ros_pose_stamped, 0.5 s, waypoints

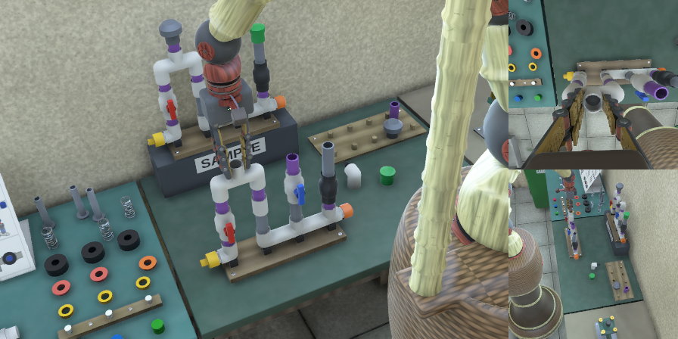R 430 343 303, -1 0 -100, 4 -100 0, 33. Base. Camera -493 565 1087, 73 -21 -65, -34 -94 -9
pose: {position: {x: 0.4296, y: 0.3427, z: 0.3025}, orientation: {x: -1.000, y: -0.019, z: 0.004, w: 0.001}}
gripper: {position: 0.0327}
base: {forward: 0.0000, left: 0.0000, turn_left: 0.000}

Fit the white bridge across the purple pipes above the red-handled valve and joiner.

pose: {position: {x: 0.4265, y: 0.3400, z: 0.2715}, orientation: {x: -1.000, y: -0.019, z: 0.005, w: -0.001}}
gripper: {position: 0.0000}
base: {forward: 0.0000, left: 0.0001, turn_left: 0.000}
